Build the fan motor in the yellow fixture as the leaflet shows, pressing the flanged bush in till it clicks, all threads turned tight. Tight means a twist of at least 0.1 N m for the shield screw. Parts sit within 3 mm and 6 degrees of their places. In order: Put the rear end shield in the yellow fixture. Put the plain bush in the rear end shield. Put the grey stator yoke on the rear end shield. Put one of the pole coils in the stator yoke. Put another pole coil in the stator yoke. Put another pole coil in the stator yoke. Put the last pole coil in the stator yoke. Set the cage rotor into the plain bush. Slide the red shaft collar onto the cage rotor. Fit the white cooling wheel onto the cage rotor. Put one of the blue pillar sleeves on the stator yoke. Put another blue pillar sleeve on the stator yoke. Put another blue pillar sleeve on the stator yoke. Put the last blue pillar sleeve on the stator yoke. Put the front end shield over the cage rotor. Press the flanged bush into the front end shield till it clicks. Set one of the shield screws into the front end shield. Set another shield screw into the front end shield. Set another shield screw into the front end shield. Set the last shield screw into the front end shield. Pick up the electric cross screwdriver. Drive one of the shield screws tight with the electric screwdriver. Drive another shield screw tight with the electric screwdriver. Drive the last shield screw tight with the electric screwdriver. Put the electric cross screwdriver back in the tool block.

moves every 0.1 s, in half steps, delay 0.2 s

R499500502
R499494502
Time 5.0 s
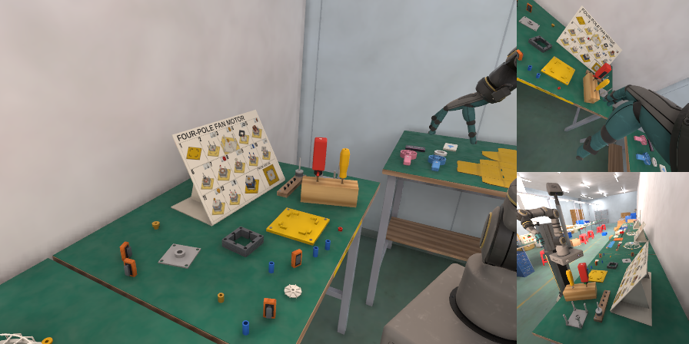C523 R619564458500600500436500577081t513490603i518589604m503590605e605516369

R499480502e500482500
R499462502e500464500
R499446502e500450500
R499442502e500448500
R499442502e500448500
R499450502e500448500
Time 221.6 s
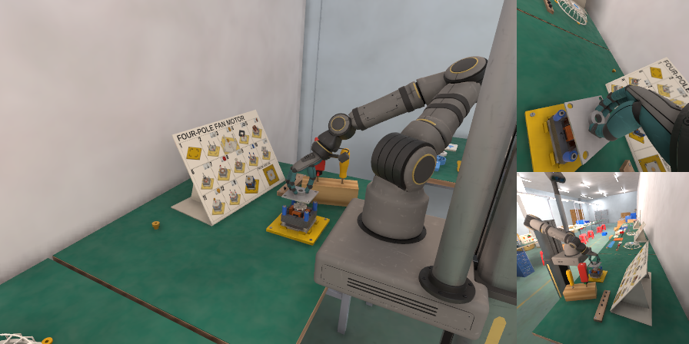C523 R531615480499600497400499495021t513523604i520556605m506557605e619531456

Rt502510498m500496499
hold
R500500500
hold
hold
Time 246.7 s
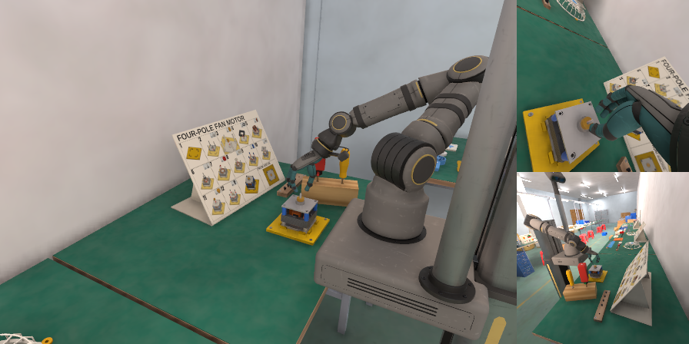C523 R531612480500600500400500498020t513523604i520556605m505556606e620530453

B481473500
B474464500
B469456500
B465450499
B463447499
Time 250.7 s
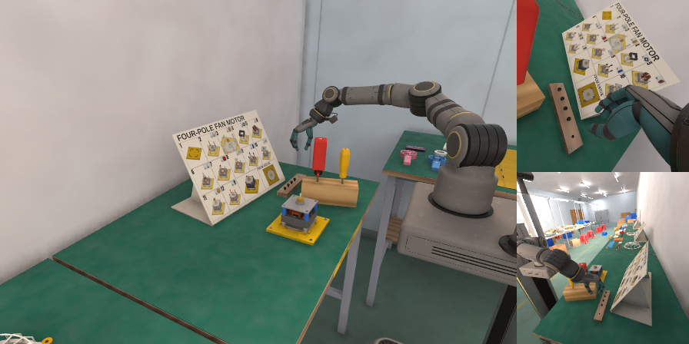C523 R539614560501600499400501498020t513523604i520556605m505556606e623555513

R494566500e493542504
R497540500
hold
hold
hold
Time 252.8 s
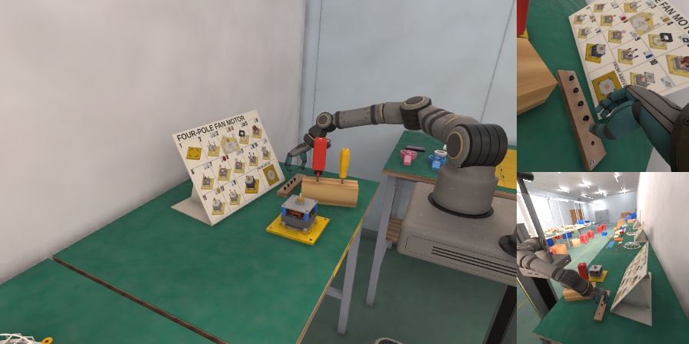C523 R535634556500600500400500498020t513523604i520556605m505556606e621565514

R499518499
hold
hold
hold
R500500500i499500500
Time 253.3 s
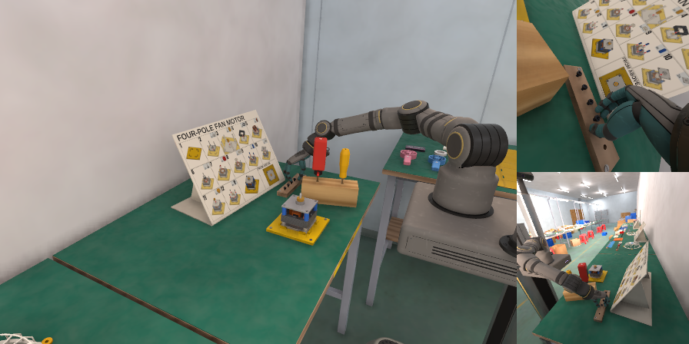C523 R535638555500600500400500498020t513523604i520555605m505556605e620567514

R500496500
R500494500
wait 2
Ri501500500
Rt500505500i501495500m500494500
hold
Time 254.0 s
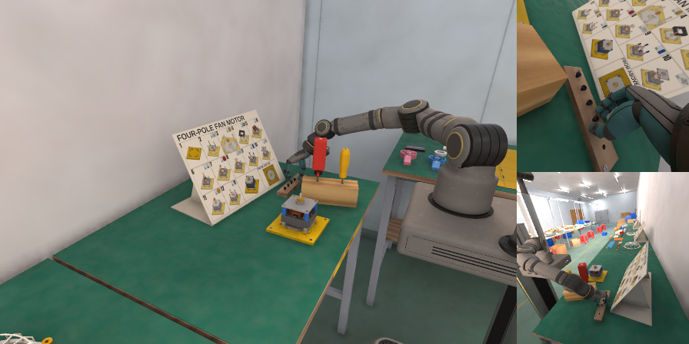C523 R535638555500600500400500498020t513523604i520556605m505556605e620566514

Ri500495500m500494500
Rt500504500i500495500m500495500
Rt500504500
Rt500502499i499498499m500498499
Rt500503499i499498499m500498499
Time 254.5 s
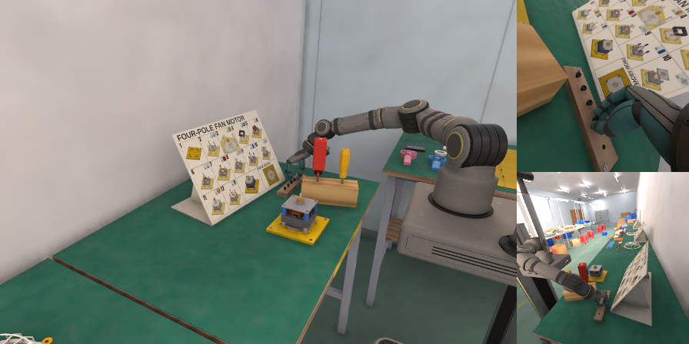C523 R535638555500600500400500498007t513529604i521549606m505548606e620566514

Rt500503499i499497499m500497499
hold
hold
Rm500499500
hold
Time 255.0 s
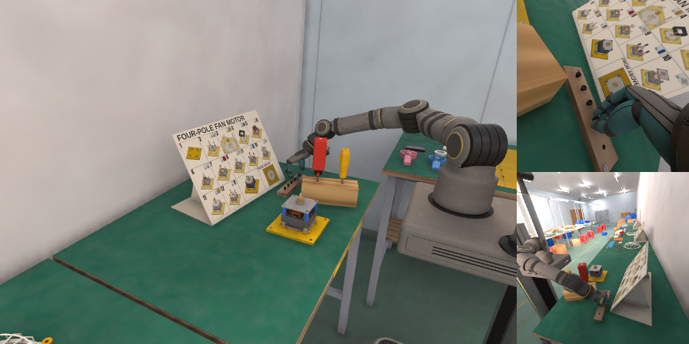C523 R535638555500600500400500498005t512530604i520548605m505546605e620566514

hold
R500476500
R500450500
R500418500500502500500
R500398500500506500500
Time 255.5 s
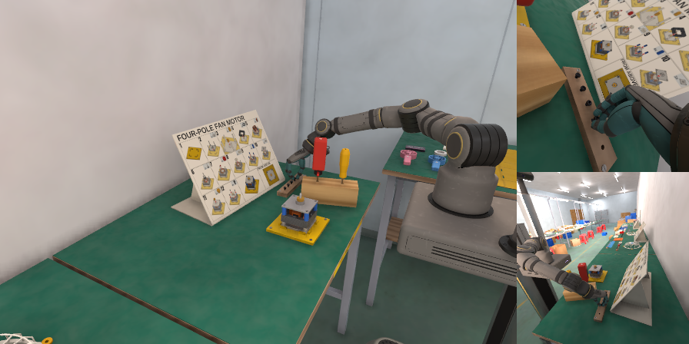C523 R535634555500600500400500497005t512530604i520548605m505546605e621564514

R500380497500508500500e518434493
R500372494500510500500
R498366493500510500500
R500366492501512499500
R498366487501512499500
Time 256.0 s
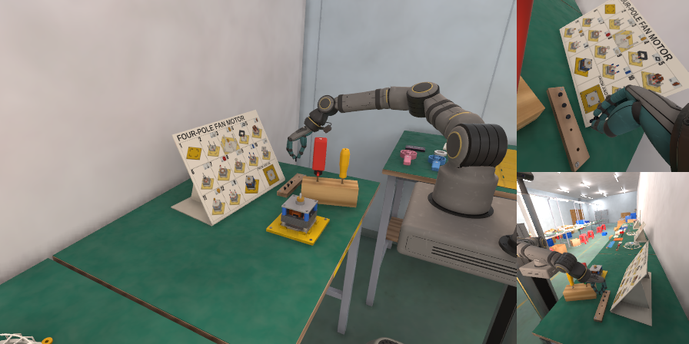C523 R535609554500600500400500503005t512530604i520548605m505546605e624550512

R497368483500512500500i500499500m500498499
R497368477500512500500e504438470
R497370469500514500500e504440467
R495378453501514499500
R492392434501514499500
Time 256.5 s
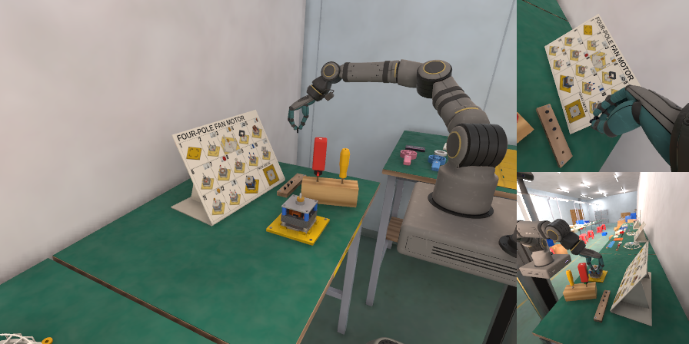C523 R534580550500600501401500513004t512530604i520548606m506545605e625534505

R487424407503514500500
R486456388501514501500
R484484373500514500500
R486496369499514499500e513436426
R486500366501514499500e506440419
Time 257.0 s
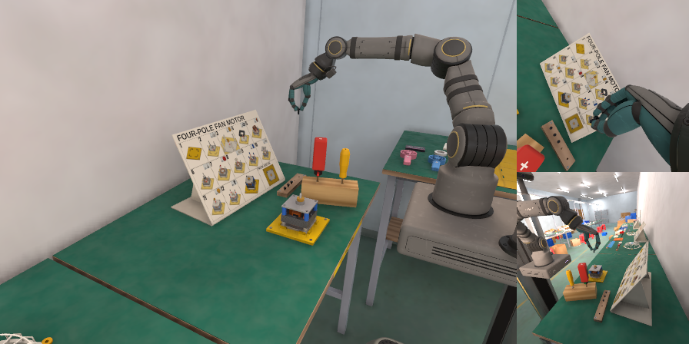C523 R532565531500600503403499524004t512530604i520548606m506545605e629518492

R486504369501514499500
R487524376501514499500
R487548387499514499500
R490580410499514499500
R492604434500514500500
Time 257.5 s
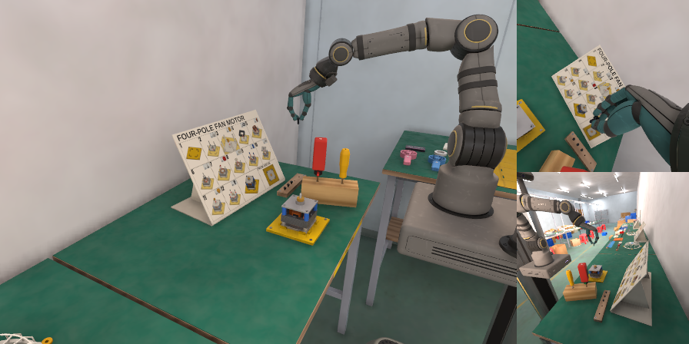C523 R529568502501600504406500534004t512530604i520548606m506545605e628507474

R495620456500512500500
R497626472500512500500
R498626482500510500500
R498626487501510499500e435520518
R500614492e435524521
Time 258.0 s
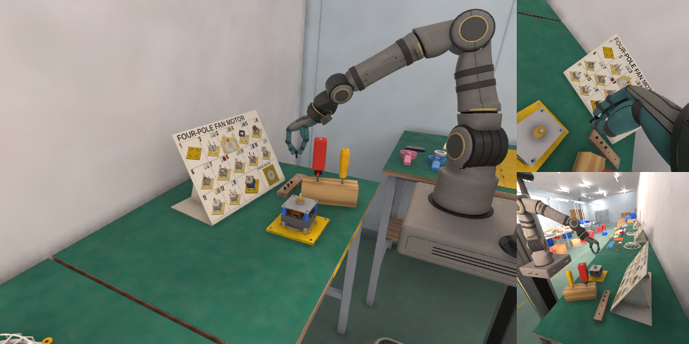C523 R527593492502600504410500543004t512530604i520548606m506545605e617506468

R500600497503506500500e441526521
R500578500501504501500
R500558500
R500534500
hold
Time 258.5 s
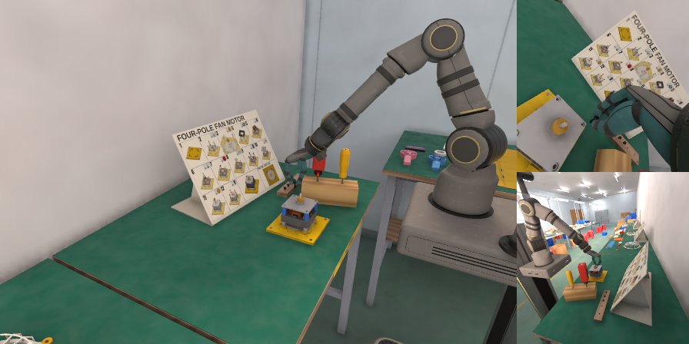C523 R527614491503600504412500547004t512530604i520548606m506545605e606511472

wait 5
R500500503
hold
hold
hold
R500500506500500503500
R502500510500500508500
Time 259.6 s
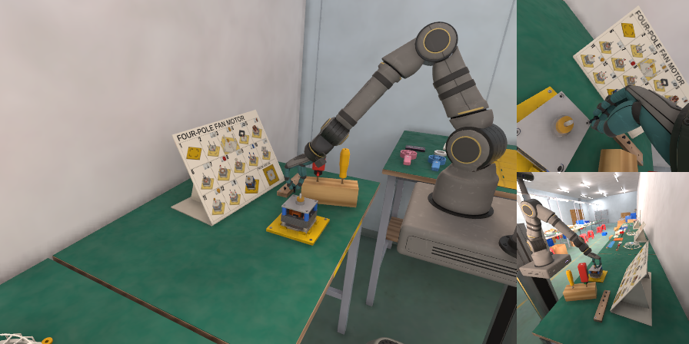C523 R527616491502600504412500547004t512530604i520548606m506545605e605512474

hold
hold
R500498500
hold
Rt502503499i500498499
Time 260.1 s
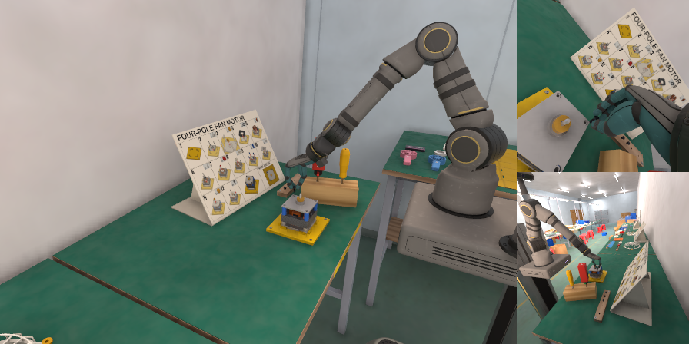C523 R528616492499600505412497547004t512530604i520548606m506545605e605512475

R500500500499500499500
R500504503490500496500
R497508506483500492500
R496510507477502489500
R496510507474500489500
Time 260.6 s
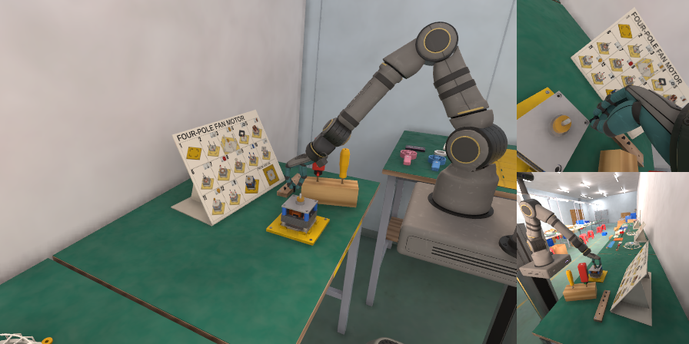C523 R528616492500600502412499547004t514530604i521548605m506545605e605512474

R494510506474500489500t500502500
R497508506474500489500
R497506503482500493500
R499506501
R499506501
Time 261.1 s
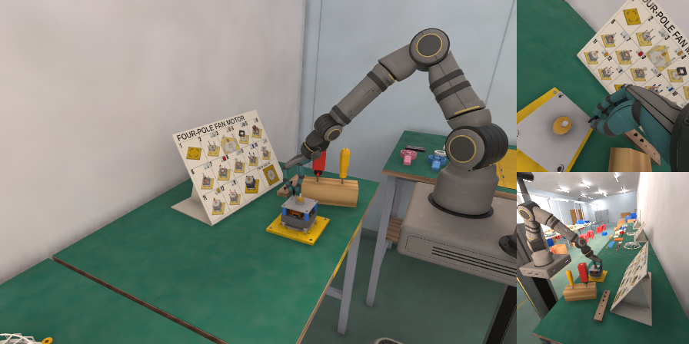C523 R527618493509598484413515546004t514530604i521548605m506545605e607518486

R500506500
Rt499503499
R500502503
hold
hold
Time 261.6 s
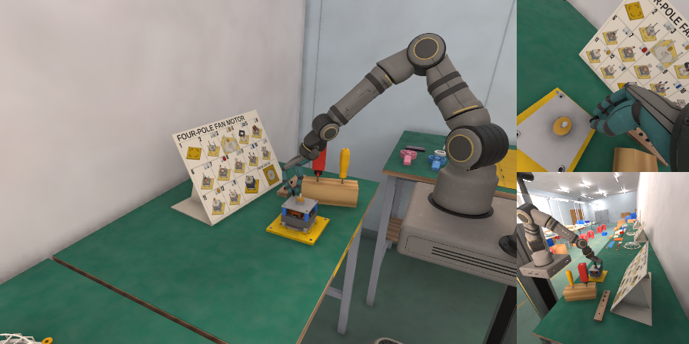C523 R527619493509598481413517546004t513530604i521548605m506545605e607519487

hold
R499502501
R500502500509500503500
R503502497517500508500
R503500494521500510500
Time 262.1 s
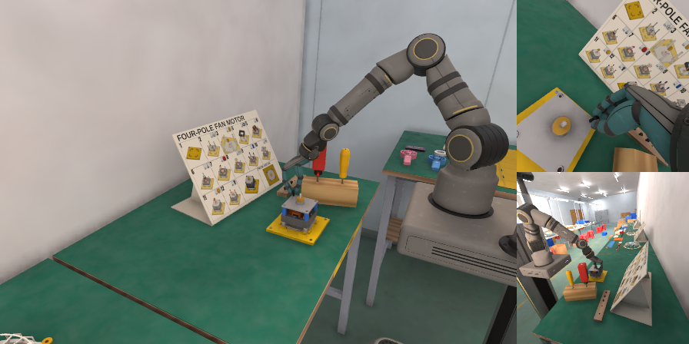C523 R527620493509598481413517546004t512530604i521548605m506545605e606519486

R503496494520500511500
R503496494516500510500
R506498494519500510500
R507500493520500511500
R501498496517500511500
